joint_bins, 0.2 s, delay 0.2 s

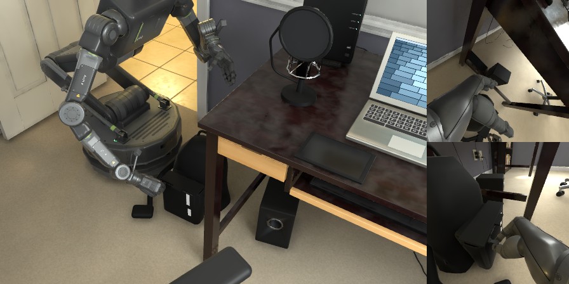R joints 25 42 -46 64 -16 21 94, 411 -263 192, -2 60 -80, 100 4 0, 0, tips 15 43 124, 16 55 126, 6 45 63, -10 43 56, -21 42 51. L joints 43 22 -29 143 -161 92 -55, 509 50 638, 35 -85 -39, -65 -52 56, 96, tips 15 12 123, 21 -106 124, 4 -106 125, -13 -107 122, -28 -104 102. Torso joints 16. Camera 1256 -1209 1506, -40 65 -64, 84 54 2

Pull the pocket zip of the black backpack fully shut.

128 130 128 129 128 128 129 0 127 122 130 127 135 130 128 128 128 128 128 128 128 128 128 128 128 128 128 128 128 128 255 128 128 128 128 128 128 128 128 128 128 128 128 128 128 128 128
